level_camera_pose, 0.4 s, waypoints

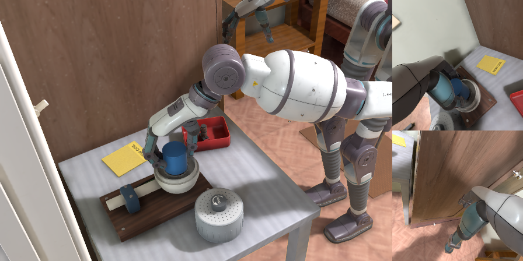R 130 772 1340, -1 100 0, -99 -1 13, 119, tips 21 -14 152, 30 130 154, 6 130 155. L -95 727 750, -1 100 0, 96 1 27, 46, tips 21 -23 153, 30 -89 154, 5 -89 154. Base. Camera 1659, -4 66 75, 100 6 0
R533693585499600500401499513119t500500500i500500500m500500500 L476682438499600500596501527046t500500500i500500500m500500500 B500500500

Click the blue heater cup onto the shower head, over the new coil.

R533694585500600501401500513119 L476683438500600500596500527031t503464490i499522495m501511497
